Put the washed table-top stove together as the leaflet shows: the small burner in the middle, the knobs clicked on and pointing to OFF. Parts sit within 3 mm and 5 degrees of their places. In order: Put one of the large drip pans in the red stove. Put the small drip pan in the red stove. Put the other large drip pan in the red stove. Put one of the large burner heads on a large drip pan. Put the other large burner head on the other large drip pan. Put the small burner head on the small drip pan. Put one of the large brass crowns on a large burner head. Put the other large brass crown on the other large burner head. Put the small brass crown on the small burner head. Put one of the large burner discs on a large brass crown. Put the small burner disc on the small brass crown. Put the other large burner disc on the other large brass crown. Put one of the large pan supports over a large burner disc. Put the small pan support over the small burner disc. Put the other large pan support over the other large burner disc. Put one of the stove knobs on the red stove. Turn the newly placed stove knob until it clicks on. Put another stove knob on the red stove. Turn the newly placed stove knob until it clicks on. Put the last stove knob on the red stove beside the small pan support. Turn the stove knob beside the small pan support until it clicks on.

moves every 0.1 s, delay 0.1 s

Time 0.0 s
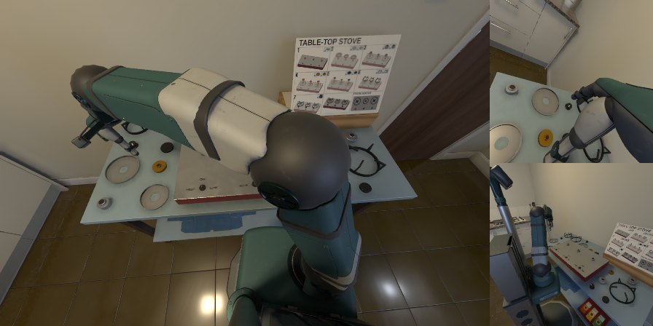C557 R408597329500600500413500550096t515488623i521606624m504606625e511536273

hold
R510498501500501499500
R526494503499503499500
R542490505499505498500
R552487506498507498500
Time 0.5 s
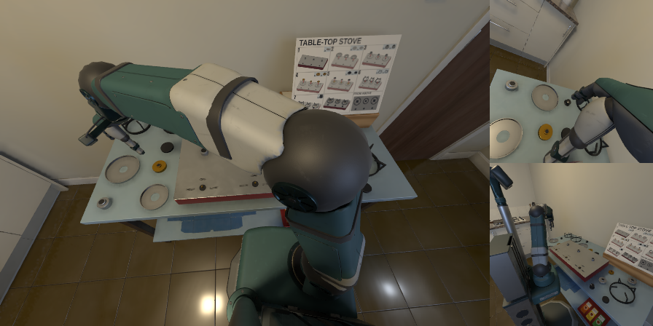C557 R414595330501600500415501552096t515488623i521606624m504606625e514534272

R557486508498508497500
R559486509498508497500
R560486509498508496500
R559486509498509496500
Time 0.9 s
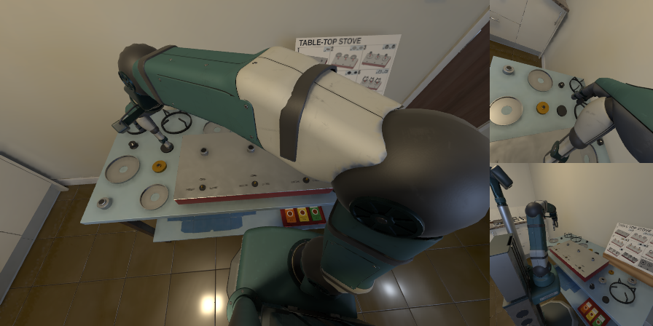C557 R437590332504600497421505561096t515488623i521606624m504606625e528529266

R559486509497510497500
R560487509497511497500
R561487510497511497500
R561486510497512497500
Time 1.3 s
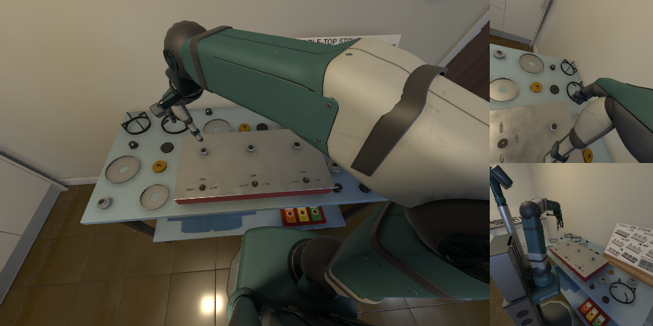C557 R461584334507600493431510572096t515488623i521606624m504606625e541527257

R561486510497513497500
R561486511497514497500
R562486511497514497500
R563486511497515497500
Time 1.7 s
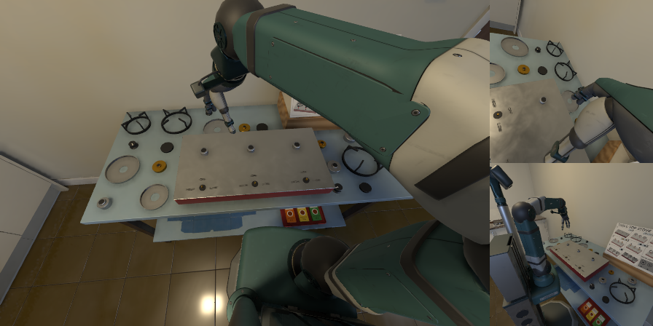C557 R484579337508599487446515583096t515488623i521606624m504606625e548527249

R563486510497516498500
R563486510497517498500
R563486510497518498500
R564486511497518498500
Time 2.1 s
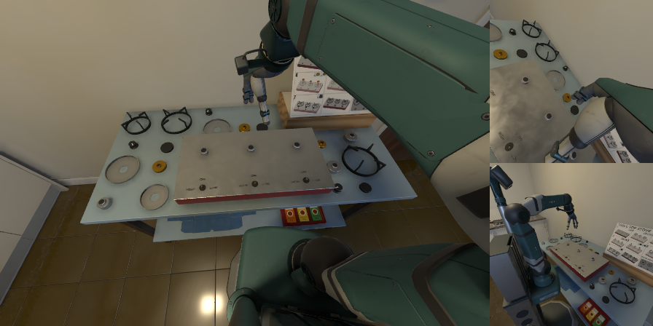C557 R508573340506598481467520592096t515488623i521606624m504606625e549527242

R563487510497518498500
R561488509497517499500
R555489508497515499500
R548490507498513499500
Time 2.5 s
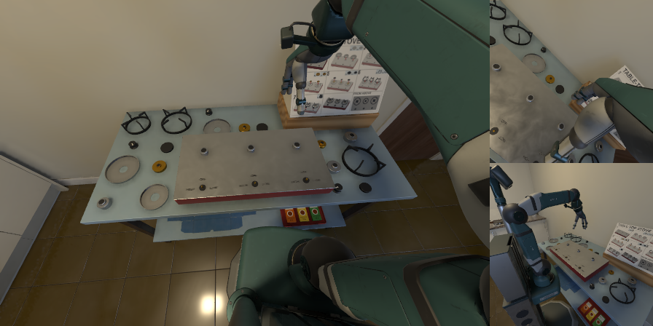C557 R531568342501597476491524597096t515488623i521606624m504606625e546528240

R533493505498509499500
R518497502
R508499501
hold
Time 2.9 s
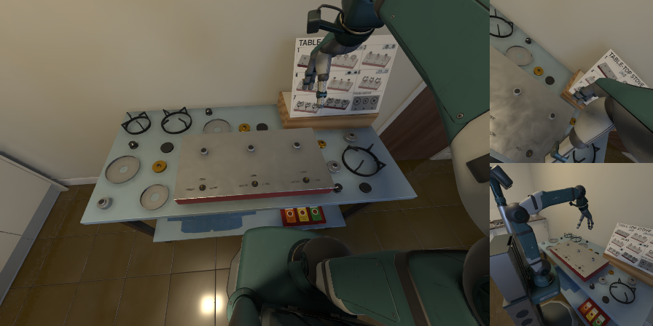C557 R541566344499596474501526596096t515488623i521606624m504606625e544527243

hold
hold
hold
R501500501
hold
